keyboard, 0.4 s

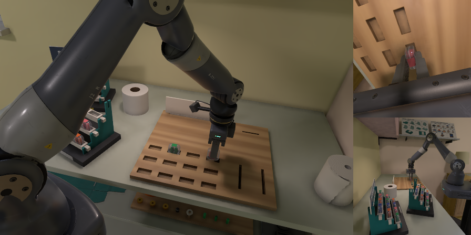R 145 526 566, -1 100 0, 22 1 97, 16. Base. Camera 1320, 3 58 82, 100 -5 0

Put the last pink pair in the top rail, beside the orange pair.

> a40 r59 w11 e2 x1
